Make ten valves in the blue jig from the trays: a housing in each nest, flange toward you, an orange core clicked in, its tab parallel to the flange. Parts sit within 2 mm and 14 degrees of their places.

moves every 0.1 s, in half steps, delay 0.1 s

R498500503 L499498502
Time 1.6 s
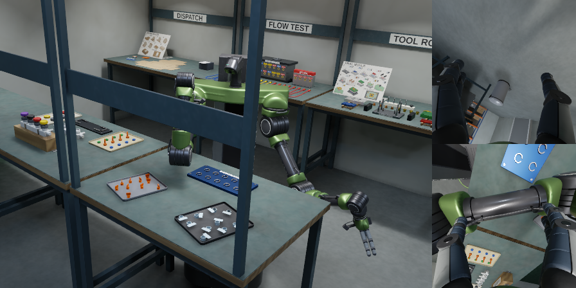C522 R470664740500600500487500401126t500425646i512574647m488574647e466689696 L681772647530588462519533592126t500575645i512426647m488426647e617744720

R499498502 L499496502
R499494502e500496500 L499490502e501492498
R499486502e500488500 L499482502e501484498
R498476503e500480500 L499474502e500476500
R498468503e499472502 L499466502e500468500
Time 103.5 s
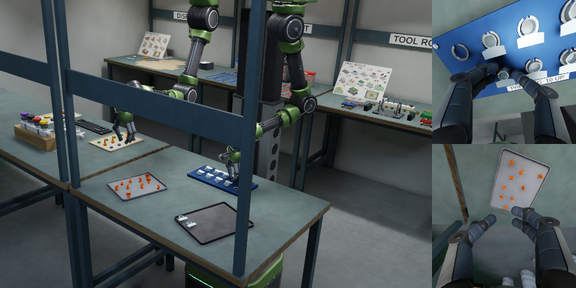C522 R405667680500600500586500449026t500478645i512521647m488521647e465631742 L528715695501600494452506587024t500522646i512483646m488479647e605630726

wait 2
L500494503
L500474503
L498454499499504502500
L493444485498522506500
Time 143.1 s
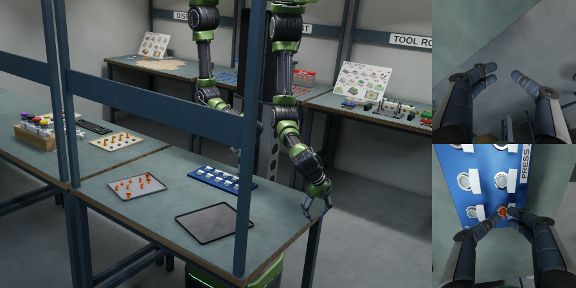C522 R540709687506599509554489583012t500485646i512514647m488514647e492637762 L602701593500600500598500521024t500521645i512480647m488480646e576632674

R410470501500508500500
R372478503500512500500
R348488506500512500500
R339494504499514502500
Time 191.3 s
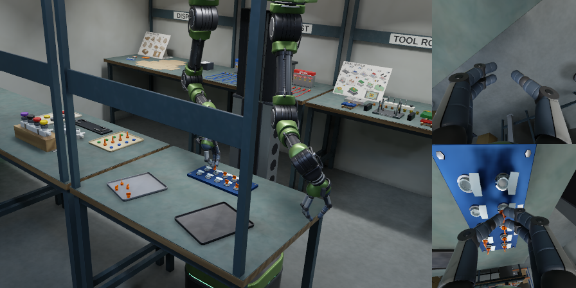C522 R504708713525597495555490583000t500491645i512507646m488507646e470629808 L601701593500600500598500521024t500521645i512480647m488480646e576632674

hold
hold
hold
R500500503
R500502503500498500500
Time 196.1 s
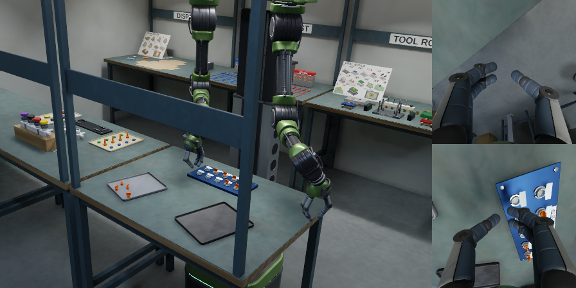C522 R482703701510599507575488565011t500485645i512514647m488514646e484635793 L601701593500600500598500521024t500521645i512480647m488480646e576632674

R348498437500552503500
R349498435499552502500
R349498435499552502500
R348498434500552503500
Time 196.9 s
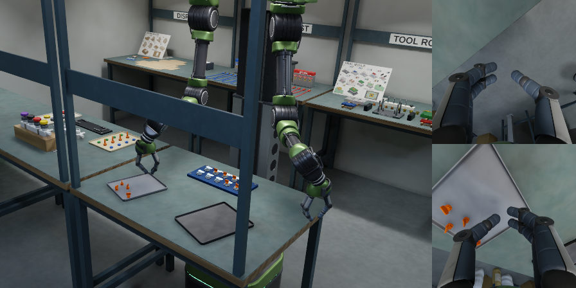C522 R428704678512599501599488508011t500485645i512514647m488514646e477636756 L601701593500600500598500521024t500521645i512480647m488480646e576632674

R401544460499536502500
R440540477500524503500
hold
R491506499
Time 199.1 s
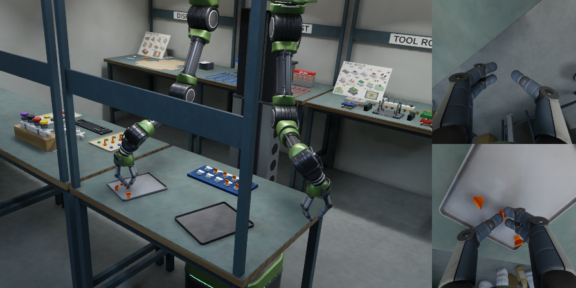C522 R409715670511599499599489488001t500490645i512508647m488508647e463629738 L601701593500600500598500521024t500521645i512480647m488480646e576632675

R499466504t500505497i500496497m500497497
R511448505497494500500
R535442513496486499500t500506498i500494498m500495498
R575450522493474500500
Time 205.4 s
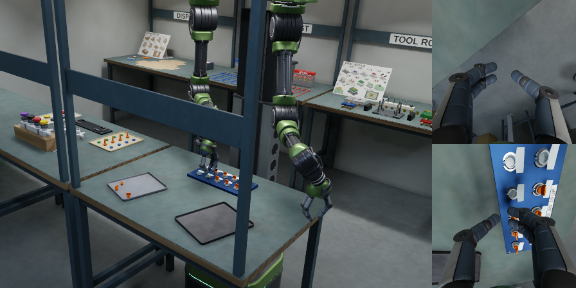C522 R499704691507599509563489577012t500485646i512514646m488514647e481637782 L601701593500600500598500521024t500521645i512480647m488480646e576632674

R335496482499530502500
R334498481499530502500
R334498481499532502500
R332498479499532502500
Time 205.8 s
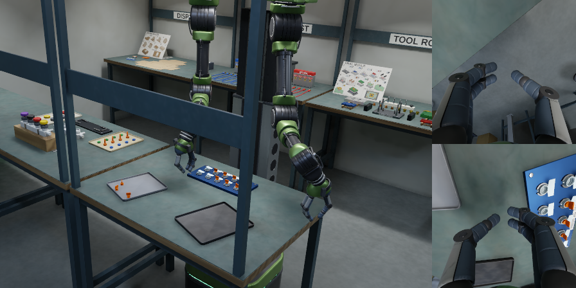C522 R469703687510599507576488564012t500485646i512514646m488514647e485637781 L601701593500600500598500521024t500521645i512480647m488480646e576632674

R332498482500532503500
R331498481500530503500
R331498481500530503500
R332500479499530502500
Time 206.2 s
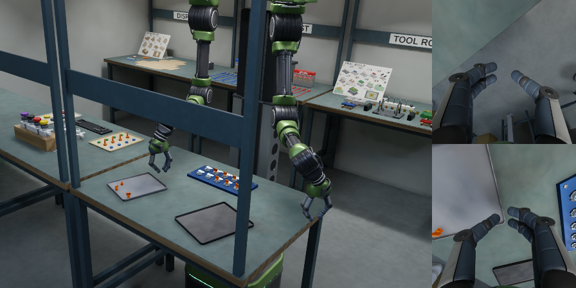C522 R442703684511599506587488549012t500485646i512514646m488514647e484638771 L601701593500600500598500521024t500521645i512480647m488480646e576632674

R334506481499532502500
R332514479500532503500
R350526482500528503500
R377542485500524503500
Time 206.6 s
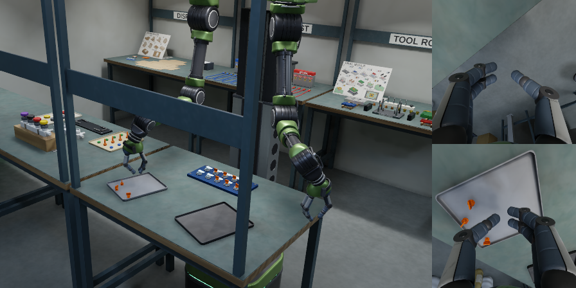C522 R414705680512599503594488532012t500485646i512514646m488514647e475636756 L601701593500600500598500521024t500521645i512480647m488480646e576632674

R420542491499516502500
R458530497
R484512501
hold
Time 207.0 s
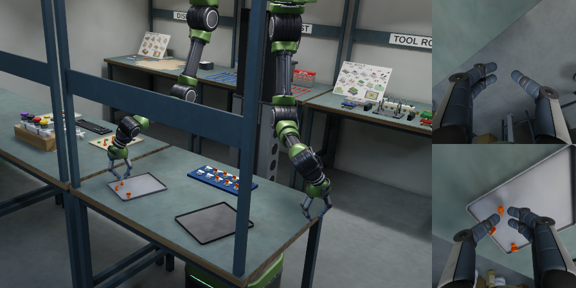C522 R401711678512599502596488524012t500485646i512514646m488514647e464632747 L601701593500600500598500521024t500521645i512480647m488480646e576632675

hold
hold
hold
hold
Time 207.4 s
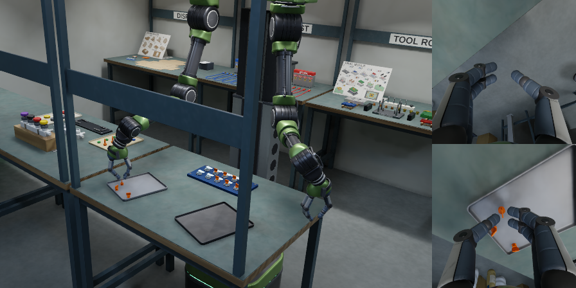C522 R400711679511599502596489524012t500485646i512514646m488514647e464632747 L601701593500600500598500521024t500521645i512480647m488480646e576632675

R500500500
hold
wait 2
R499510502500494500500
R499518502500488500500
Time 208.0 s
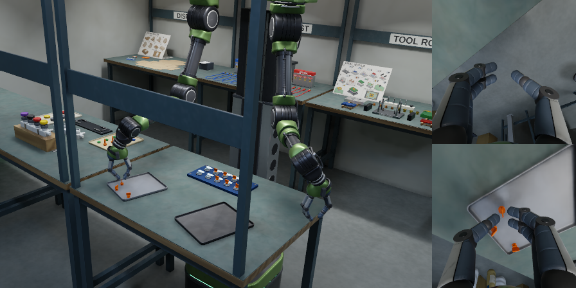C522 R400711678511599502596489524012t500485646i512514646m488514647e464632746 L601701593500600500598500521024t500521645i512480647m488480646e576632675

R499524502
R499520502
R500514503
hold
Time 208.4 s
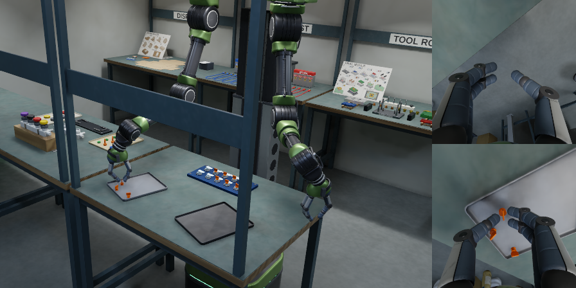C522 R400715678511599503595489529012t500485646i512514646m488514647e463632746 L601701593500600500598500521024t500521645i512480647m488480646e576632675

hold
hold
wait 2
Rt500506500i500496500m500495500
hold
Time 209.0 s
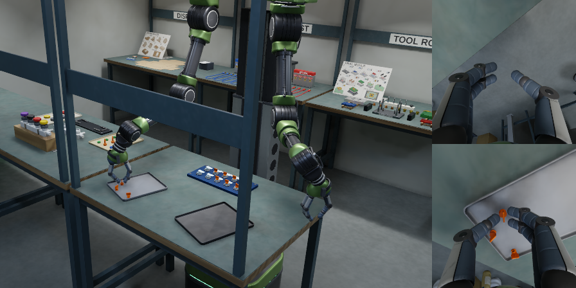C522 R400716678511599503595489529012t500485646i512514646m488514647e463632746 L601701593500600500598500521024t500521645i512480647m488480646e576632675

Rt500506500i500496500m500494500
Rt500506500i500495500m500494500
Rt500505500m500495500
Rt500501499i500495500
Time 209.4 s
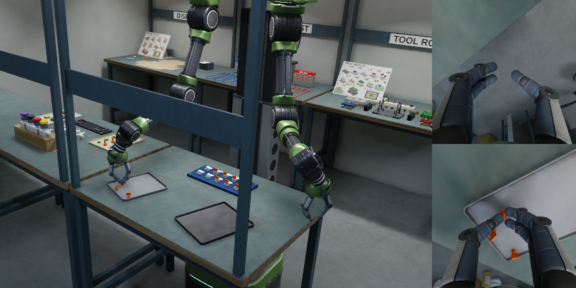C522 R400716678511599503595489529001t500491646i512510646m488508647e463632746 L601701593500600500598500521024t500521645i512480647m488480646e576632675

Rt500503498i500498499m500497498
Rt500507497i500496498m500495497
R500486503i500498498
R500464503i500497498
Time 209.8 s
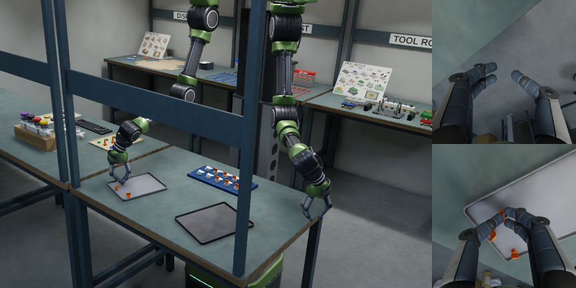C522 R400716678511599503595489529000t500492646i512509647m488507647e463632746 L601701593500600500598500521024t500521645i512480647m488480646e576632675

R511446508499496502500i500496498m500495498
R530442517497492500500
R563450533496486499500
R598462549492480497500
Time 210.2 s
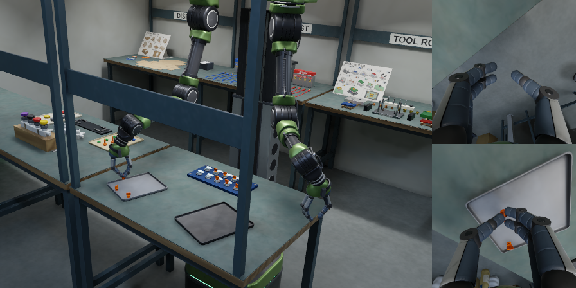C522 R402709679510599503595490531000t500493646i512510646m488507647e466633749 L601701593500600500598500521024t500521645i512480647m488480646e576632675

R625476563492474494500
R640486569492472494500
R643494572492470494500
R644498570490470493500
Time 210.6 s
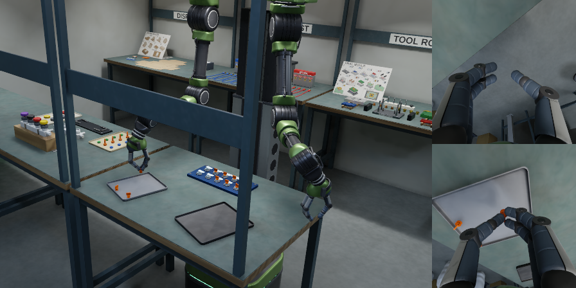C522 R420704688512599500590489543000t500493646i512510646m488507647e480637765 L601701593500600500598500521024t500521645i512480647m488480646e576632675

R642500571490470493500
R642502571490470493500
R642502571490470493500
R642500571491472491500
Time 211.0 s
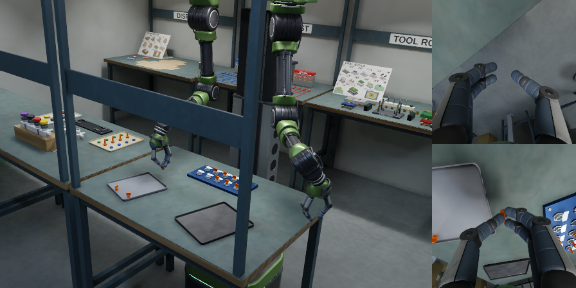C522 R447704700515599497579490560000t500493646i512510646m488507647e492636785 L601701593500600500598500521024t500521645i512480647m488480646e576632674

R642500571491472491500
R642502571493472490500
R642506571493470490500
R642510571494470491500
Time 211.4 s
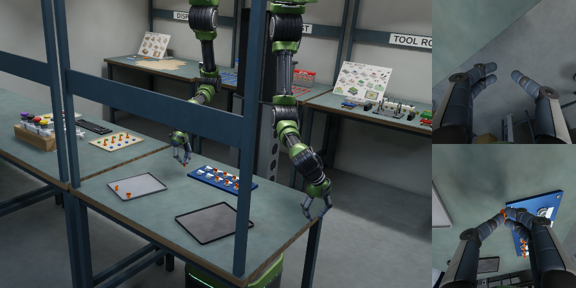C522 R471704711520598495568490573000t500493646i512510646m488507647e496631806 L601701593500600500598500521024t500521645i512480647m488480646e576632674

R627516563494472491500
R603524552496478492500
R569524535496484492500
R538518520498492496500
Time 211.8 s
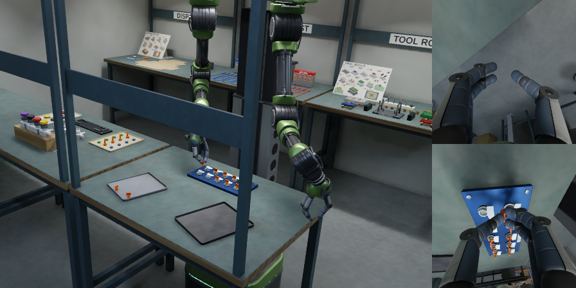C522 R491707721525597496555490583000t500493646i512510646m488507647e482625819 L601701593500600500598500521024t500521645i512480647m488480646e576632674

hold
hold
hold
hold
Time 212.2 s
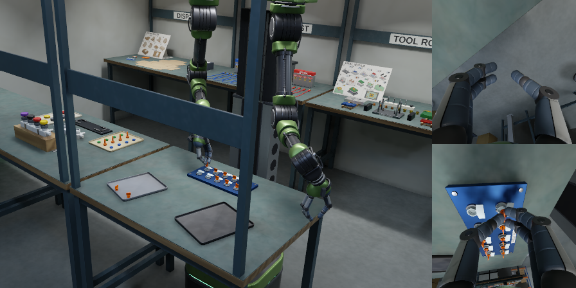C522 R494708722526597496553490584000t500493646i512510646m488507647e477624820 L601701593500600500598500521024t500521645i512480647m488480646e576632674

R502504501498494499500
R502508501496488499500
R500512500496488499500
R500510500
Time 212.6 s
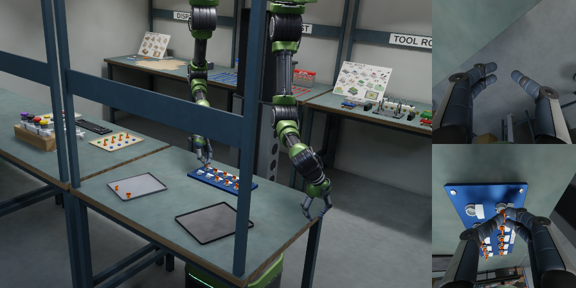C522 R495709722526596495550490586000t500493646i512510646m488507647e477624820 L601701593500600500598500521024t500521645i512480647m488480646e576632674

R499510502
R498508503
R499508504502500504500
R500506503506500509500
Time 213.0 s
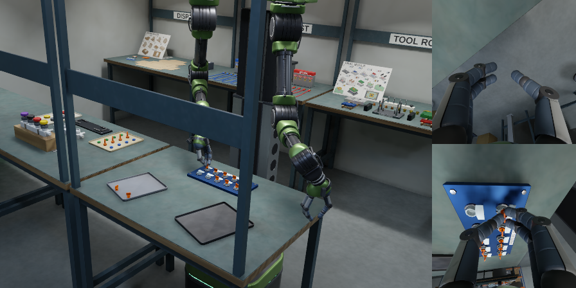C522 R495710722527596495548491587000t500493646i512509646m488507647e479624820 L601701593500600500598500521024t500521645i512480647m488480646e576632674

R504506501513500517500
R508504496515500523500
R511506495519500529500
R508506496519500529500
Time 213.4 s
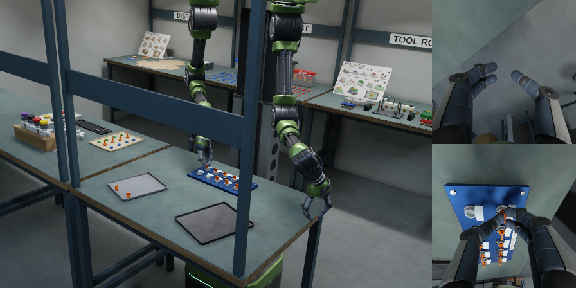C522 R495711722517598502549490587000t500493646i512509646m488507647e474626816 L601701593500600500598500521024t500521645i512480647m488480646e576632674

R506508499514500522500
hold
R502508504
hold
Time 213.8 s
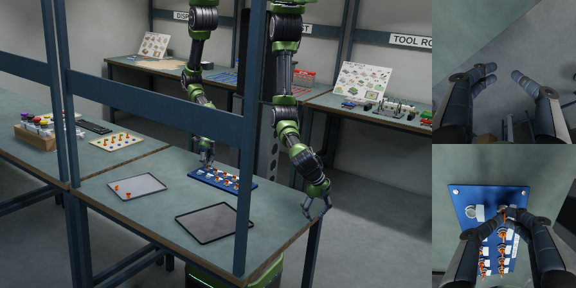C522 R496711721506599508550490586000t500493646i512509646m488507647e469629808 L601701593500600500598500521024t500521645i512480647m488480646e576632674

hold
hold
R500500503
hold
